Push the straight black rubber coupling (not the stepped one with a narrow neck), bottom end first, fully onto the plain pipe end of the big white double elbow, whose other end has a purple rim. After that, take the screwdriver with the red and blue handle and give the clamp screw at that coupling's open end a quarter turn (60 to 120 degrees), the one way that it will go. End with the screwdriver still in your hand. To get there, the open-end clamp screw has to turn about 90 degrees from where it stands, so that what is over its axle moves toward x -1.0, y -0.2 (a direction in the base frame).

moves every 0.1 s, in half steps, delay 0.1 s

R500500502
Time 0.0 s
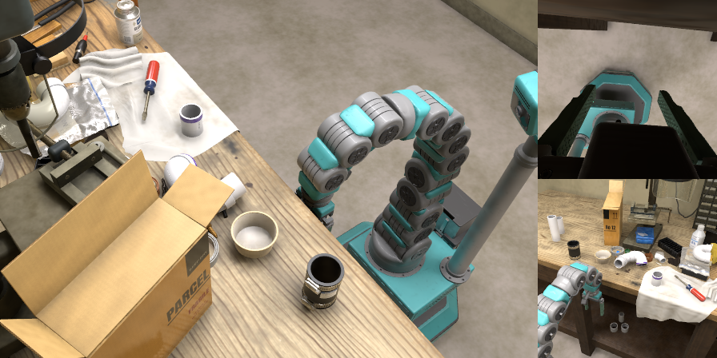C551 R537771426500600500442500581080e589700457

R500496502
R500482500e500484500
R500468500e500466500
R500456502e500456500
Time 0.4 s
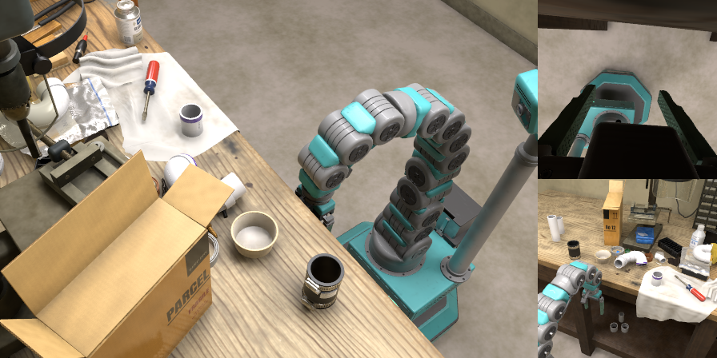C551 R537768426500600500442500581080e589698457

R500448502e500456500
R500450502e500458500
R500460500e500460500
R498462500e500460500
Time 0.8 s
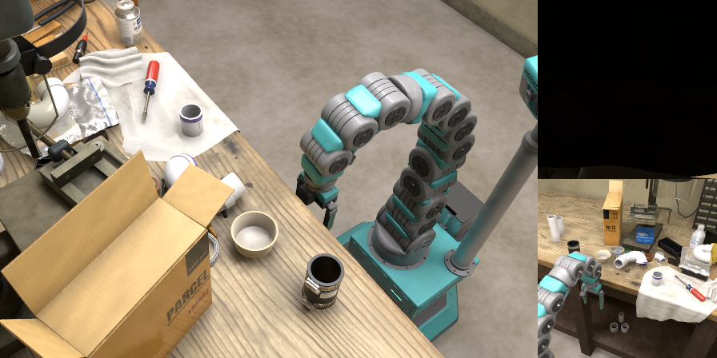C551 R537757426500600500442500581080e589689457

R498458502e500458500
R500458502e500458500
R500462500e500460500
R500472500e500464500
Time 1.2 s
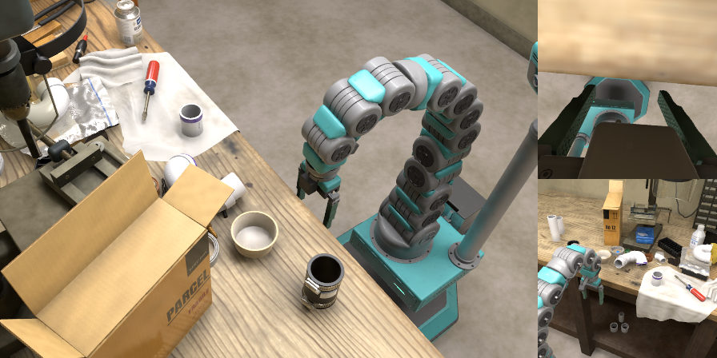C551 R537748426500600500442500581080e589679457

R500488502e500480500
hold
R500498502
hold
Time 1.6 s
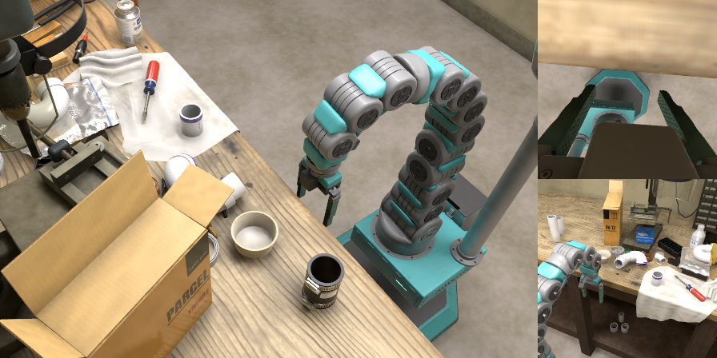C551 R537746426500600500442500581080e589674457

hold
hold
Re494500510
Re487502520
R500498502e483504525
